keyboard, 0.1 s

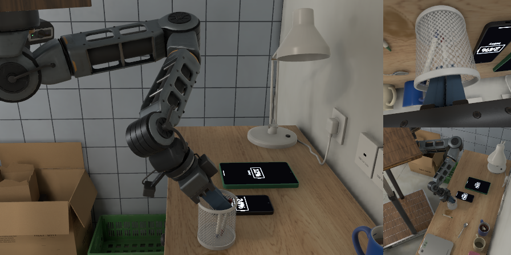R 65 438 642, 63 77 12, -19 0 98, 7. Camera 521, 0 38 93, 100 0 0

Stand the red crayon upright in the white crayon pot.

> z15
